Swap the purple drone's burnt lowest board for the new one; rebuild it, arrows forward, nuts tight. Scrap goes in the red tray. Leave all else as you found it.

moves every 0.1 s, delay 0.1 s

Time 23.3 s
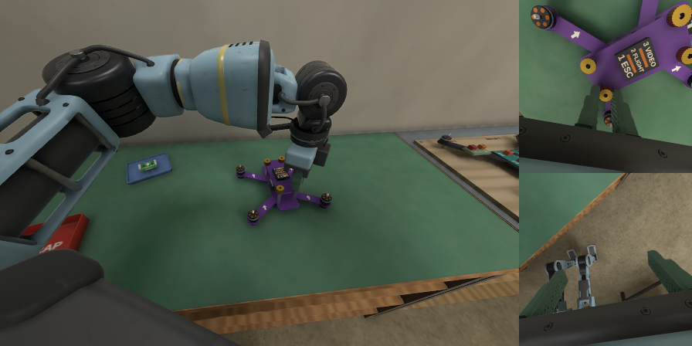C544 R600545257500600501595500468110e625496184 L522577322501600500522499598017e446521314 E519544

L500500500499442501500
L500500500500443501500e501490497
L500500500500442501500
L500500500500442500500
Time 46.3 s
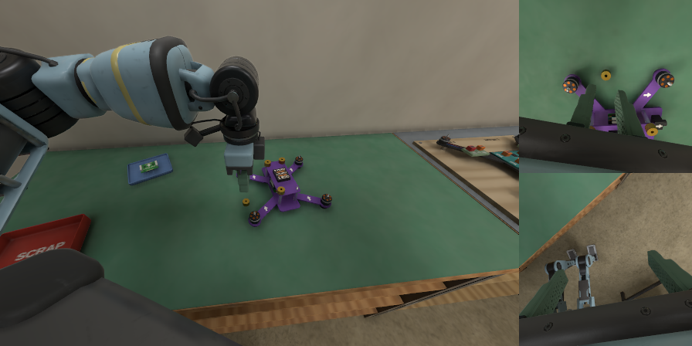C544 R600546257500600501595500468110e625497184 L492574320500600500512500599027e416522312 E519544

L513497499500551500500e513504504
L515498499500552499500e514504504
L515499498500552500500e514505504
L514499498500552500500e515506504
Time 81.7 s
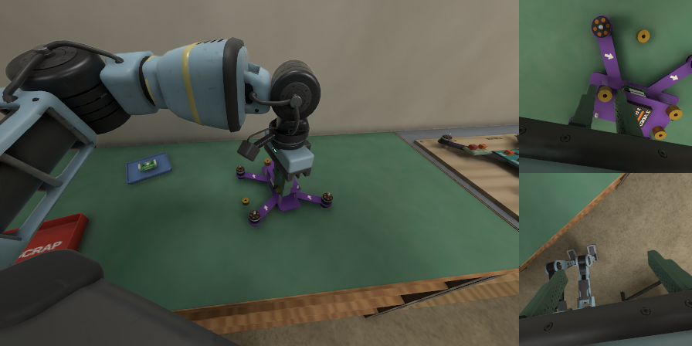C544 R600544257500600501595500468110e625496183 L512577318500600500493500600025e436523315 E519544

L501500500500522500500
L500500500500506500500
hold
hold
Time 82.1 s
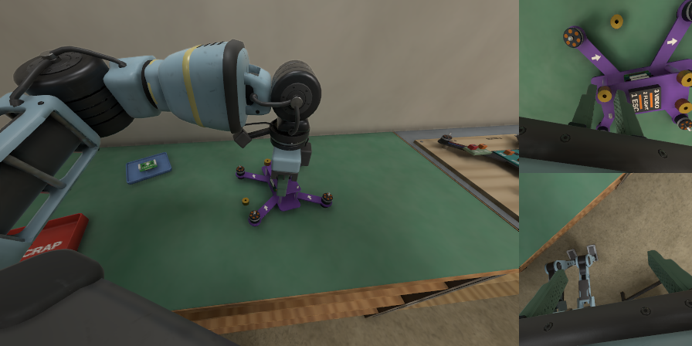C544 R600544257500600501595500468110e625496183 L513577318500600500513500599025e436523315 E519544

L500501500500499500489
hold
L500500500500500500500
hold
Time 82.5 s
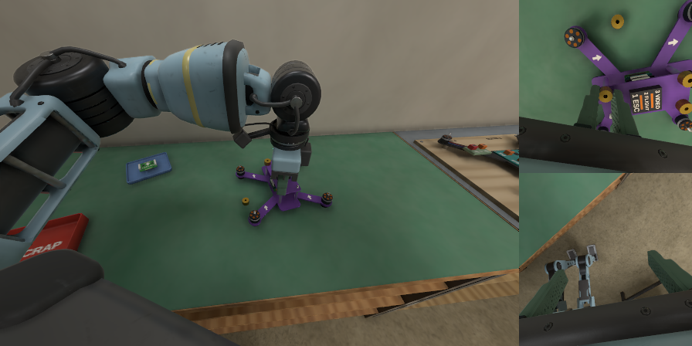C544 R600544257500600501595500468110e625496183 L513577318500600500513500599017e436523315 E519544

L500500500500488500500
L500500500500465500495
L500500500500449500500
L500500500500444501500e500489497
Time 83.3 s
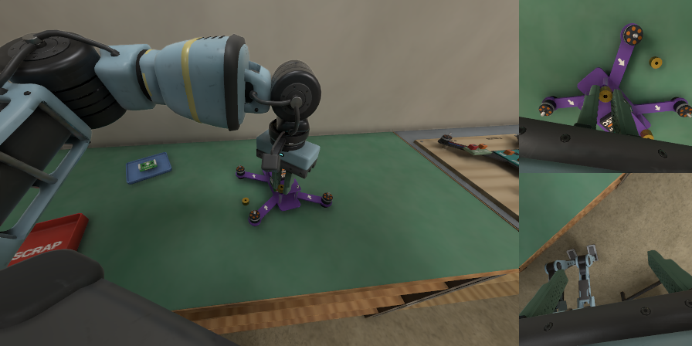C544 R600544257500600501595500468110e625496183 L513577318500600500409500541017e436518313 E519544

L500501500499443501500e501490497
L500501500499443500500
L500501500500444501500
L499501500500444501500e503487495
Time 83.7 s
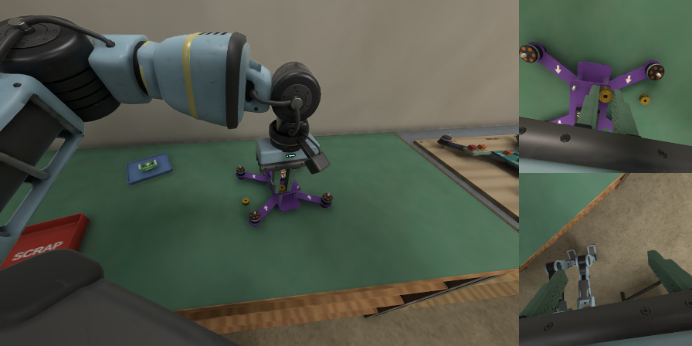C544 R600545257500600501595500468110e625496184 L513577318500600500409500459017e436514312 E519544

L500501500500444501500
L500501500500444501500
L500501500500456500500
L500501500500478500500
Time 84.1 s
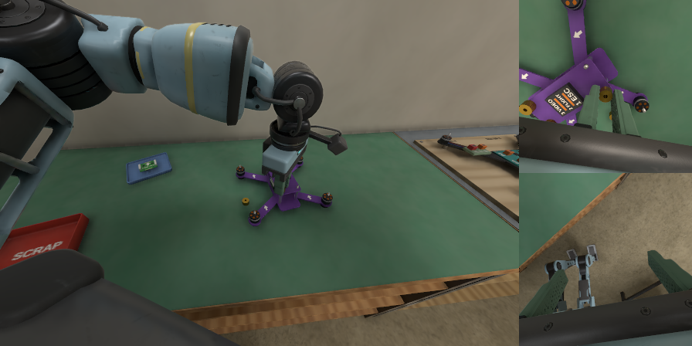C544 R600544257500600501595500468110e625496184 L513577318500600500463500407017e437509310 E519544

hold
hold
L500499500
L500497500
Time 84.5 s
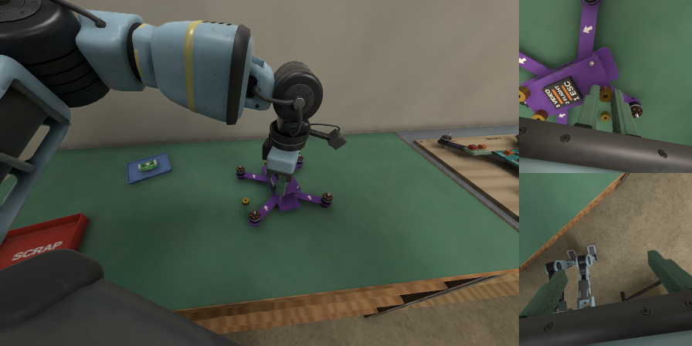C544 R600544257500600501595500468110e625496183 L513577318500600500468500405017e438509310 E519544

L500497500
hold
hold
L499492500500506500500
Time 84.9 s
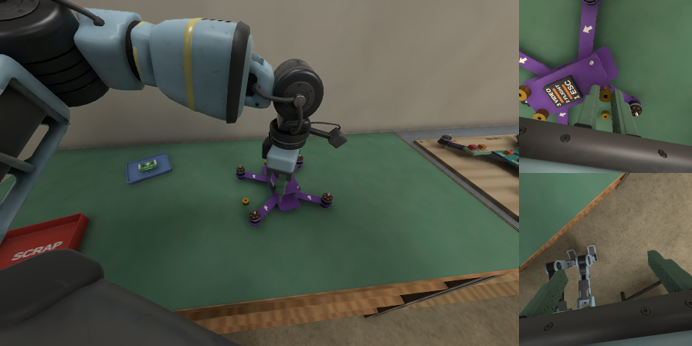C544 R600544257500600501595500468110e625496183 L513576318500600500468500405017e437508310 E519544

L496485500500514500500
L489486500500529500500
L483492500500543500500
L479496500500549500500e477507502
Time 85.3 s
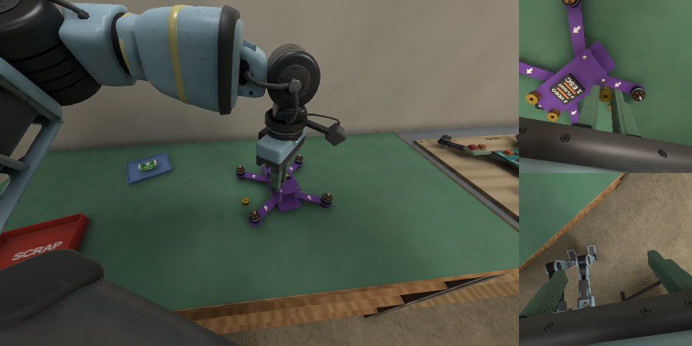C544 R600544257500600501595500468110e625496184 L508571318500600500433500426017e432509310 E519544

L478497500500550500500e477507501
L478498500500550500500e477509501
L478500499500550500500e477511501
L477501499500551500500e478510500
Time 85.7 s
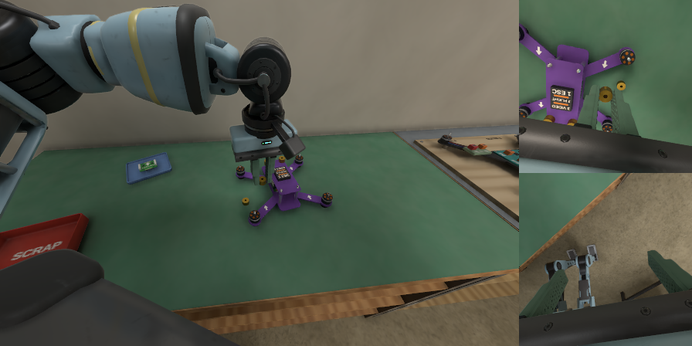C544 R600544257500600501595500468110e625496183 L499570318500600500400500491017e422513310 E519544

L478500500500551500500
L478500500499550500500
L478501500499550500500
L478501500500551500500e478511497
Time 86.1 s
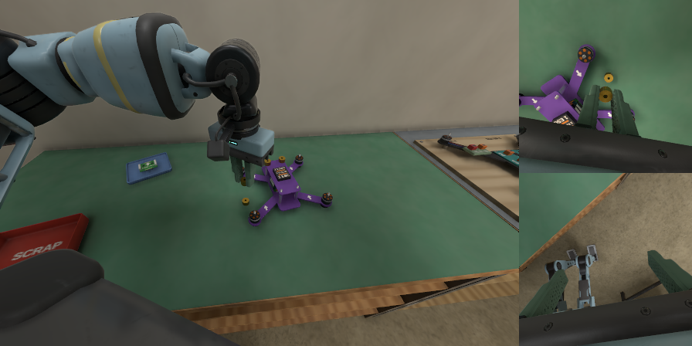C544 R600544257500600501595500468110e625496183 L489570317500600500422500562017e413518310 E519544

L478503499500551500500e480509496
L481506499500549500500e480510496
L484512500500545500500e483512497
L490522500500528500500
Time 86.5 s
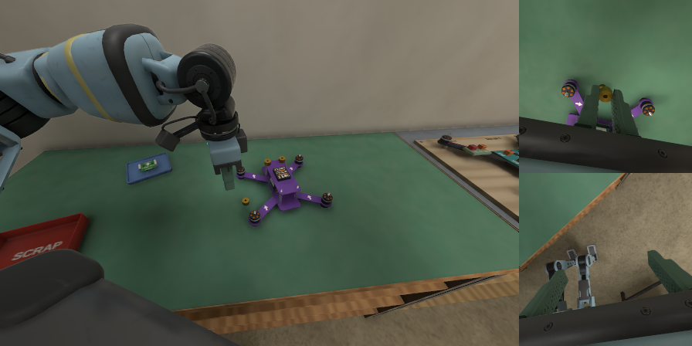C544 R600544257500600501595500468110e625496184 L481573317500600500482500598017e405523308 E519544

L497531500500510500500
L500535500
L501533500
L500524500
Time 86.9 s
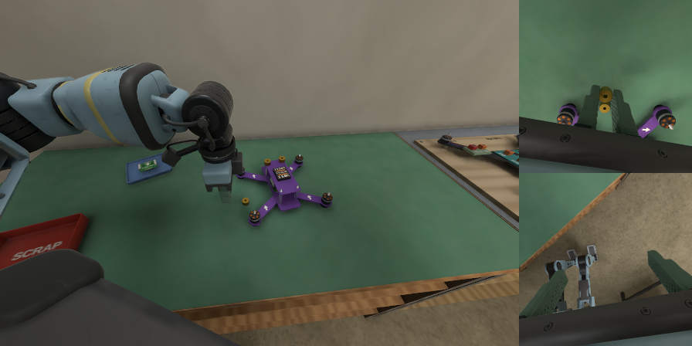C544 R600544257500600501595500468110e625496183 L480587317500600500491500600017e404530309 E519544

L500515499
L500507500
hold
L500500500
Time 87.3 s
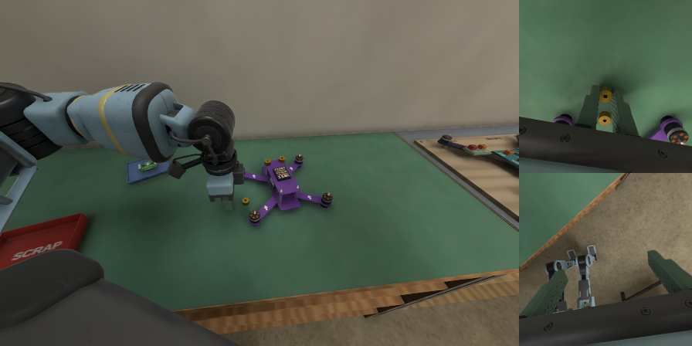C544 R600544257500600501595500468110e625496183 L480591317500600500491500600017e404532310 E519544

hold
L500500500
L500502500
L500503500
L500504500
L500504500
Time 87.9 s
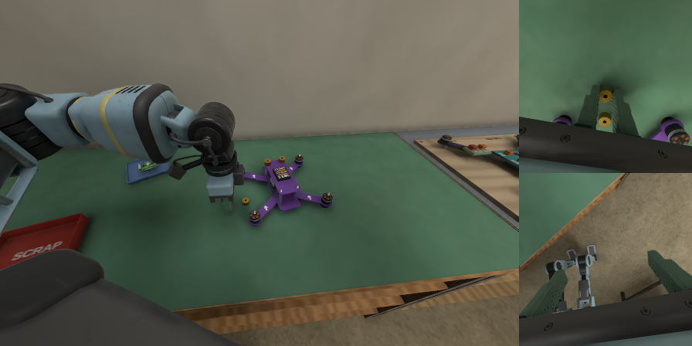C544 R600544257500600501595500468110e625496183 L480592317500600500491500600017e404533310 E519544

L500503500
L500500500
hold
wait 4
L500500500500501500511
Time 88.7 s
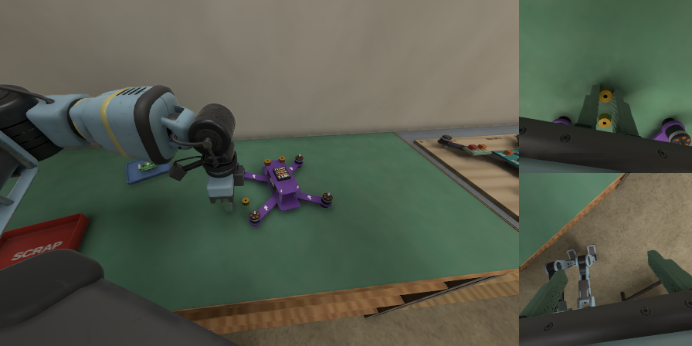C544 R600544257500600501595500468110e625496183 L480593317500600500491500600017e404533310 E519544

hold
hold
hold
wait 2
L500487500
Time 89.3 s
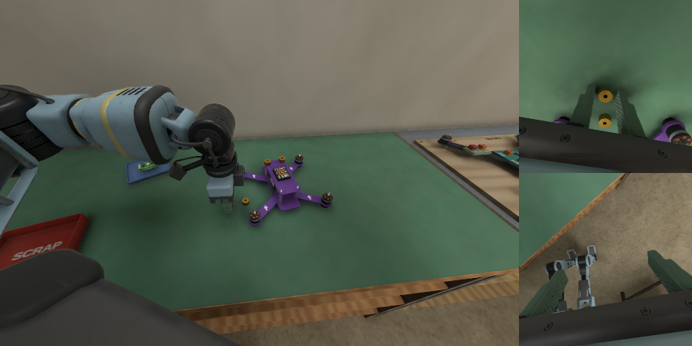C544 R600544257500600501595500468110e625496183 L480593317500600500492500600028e404533310 E519544

L500472500
L500462500
L501460501500502500500
L505466505500516500500
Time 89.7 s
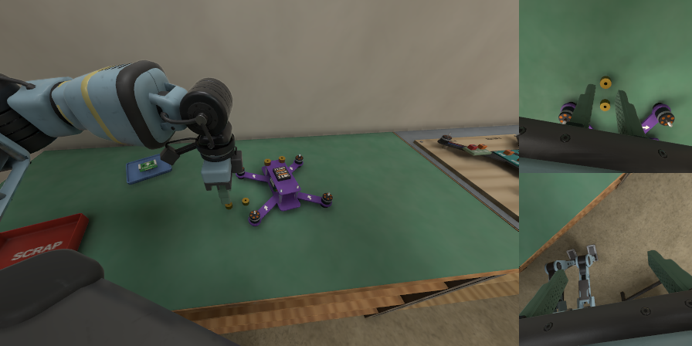C544 R600544257500600501595500468110e625496184 L480578317500600500493500600028e404527309 E519544

L509477510500532500500e510490502
L514488515500543500500e515496505
L517495517500549500500e519501507
L519499519500552500500e521505508
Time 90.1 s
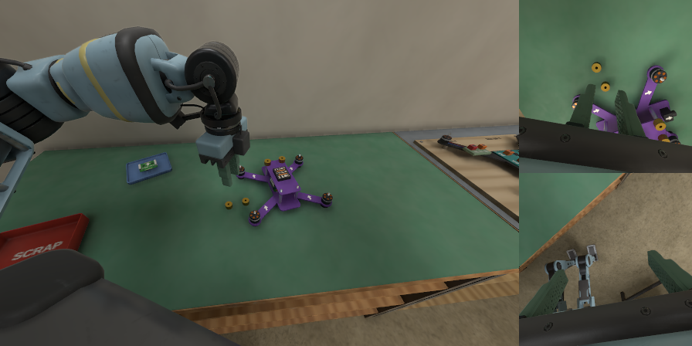C544 R600544257500600501595500468110e625496184 L485571323500600500550500587028e410525311 E519544

L519500520500553500500e521504507
L519501519500552500500
L519500519500552499500
L519499519500553499500
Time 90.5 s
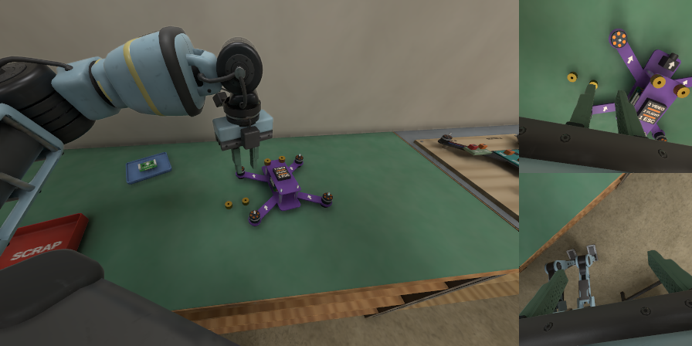C544 R600544257500600501595500468110e625496183 L493571331500600499596500527028e419527314 E519544

L518501519501553500500
L519501519501553499500e521502503
L519502519500552499500e521501502
L517503517500547500500
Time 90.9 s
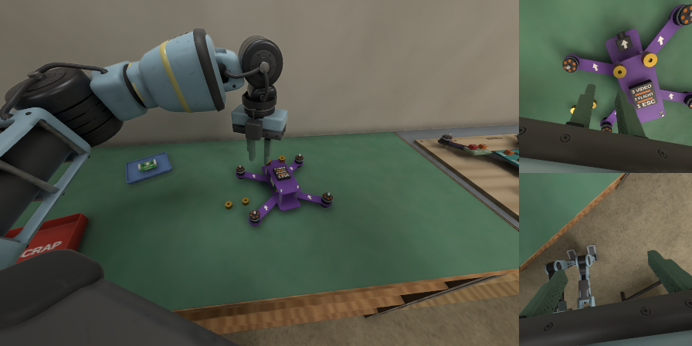C544 R600544257500600501595500468110e625496183 L501571340500600500587500451028e429528316 E519544

L514505513501540500500
L508503508501524499500
hold
L499500500500501500500
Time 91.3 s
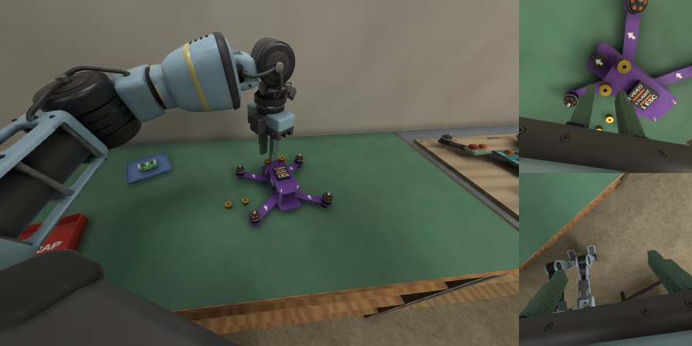C544 R600544257500600501595500468110e625496183 L505572344500600500563500422028e434530316 E519544

hold
L500500500
Re501495500 L500501500e499496499
L500506500
L500512500
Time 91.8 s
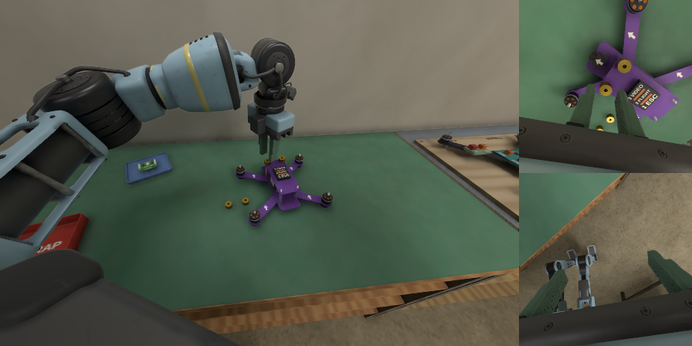C544 R600545257500600501595500468110e625496184 L505574344500600500563500422028e434531316 E519544

L500514499
L500508499
L500504499
hold
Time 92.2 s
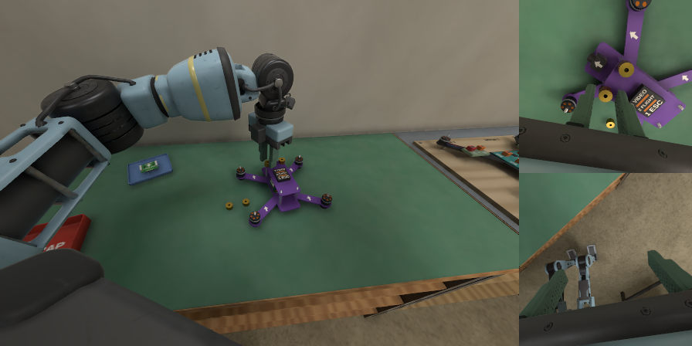C544 R600546257500600501595500468110e625497184 L505579344500600500563500422028e433533317 E519544

hold
L500500501500500500481
hold
L500500500
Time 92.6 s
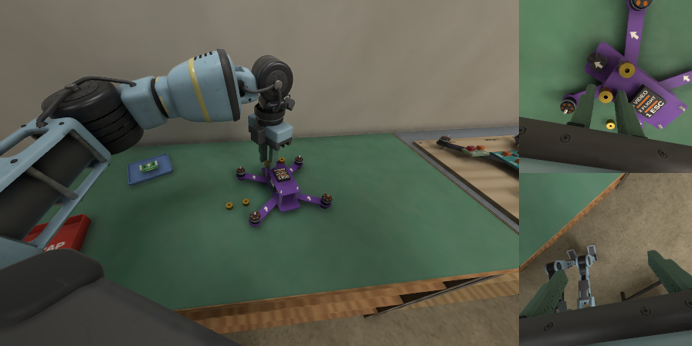C544 R600546257500600501595500468110e625497184 L505579344500600500563500422016e434533317 E519544

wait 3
L500501500
L500503500500499500500
L500503500500493500500
L500503500500486500500
L500503500500489500500
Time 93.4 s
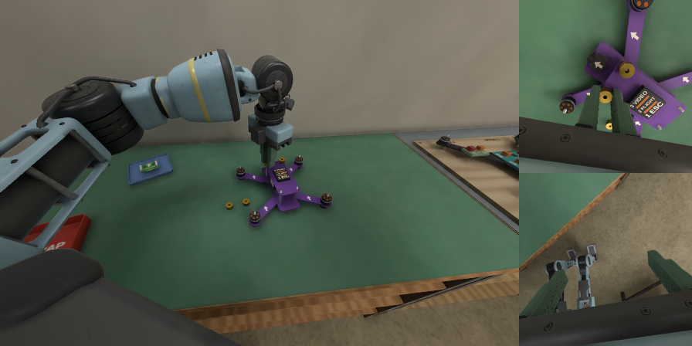C544 R600546257500600501595500468110e625497184 L505579344500600500568500426016e433533317 E519544

hold
hold
L500503500500476500500
L500503500500452501500
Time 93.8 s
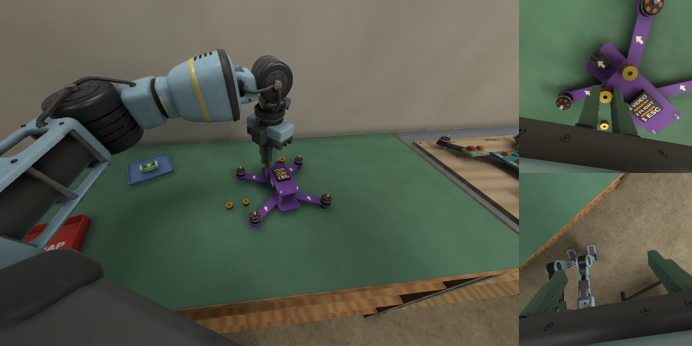C544 R600546257500600501595500468110e625497184 L505579344500600500575500434016e433533317 E519544

L500503499499444501500
L500503499499443500500
L500503499499443500500e500496500
L501503499499443500500
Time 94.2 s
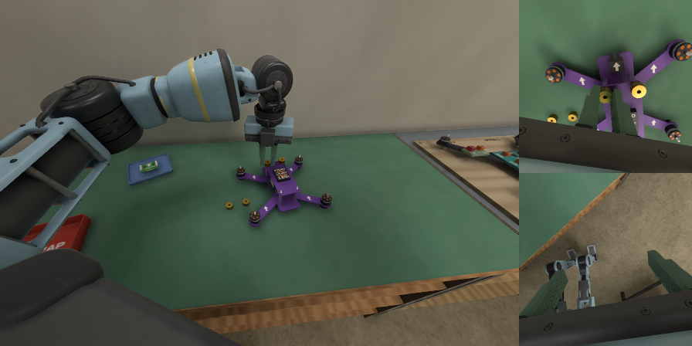C544 R600546257500600501595500468110e625497184 L505579344500600501599500510016e433532317 E519544

L501503499499443500500
L501502499499443500500
L501502499499443500500
L501502499499443500500
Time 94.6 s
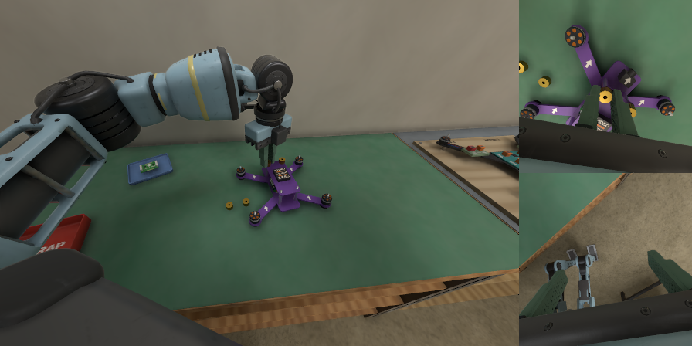C544 R600546257500600501595500468110e626497184 L505579344500600501559499581016e433531317 E519544

L501502500499443500500e501496500
L502502500499443500500
L502502500499443500500
L501502500499443500500
